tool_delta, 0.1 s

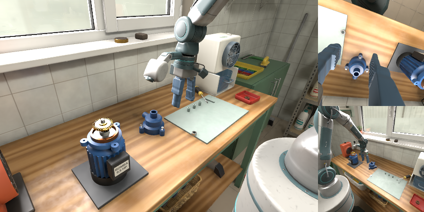R 75 336 604, -9 99 -8, -72 -12 -68, 66. Base. Camera 539, 2 50 86, 100 -3 0

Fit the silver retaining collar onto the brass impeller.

R507453527501500500500 B500500500
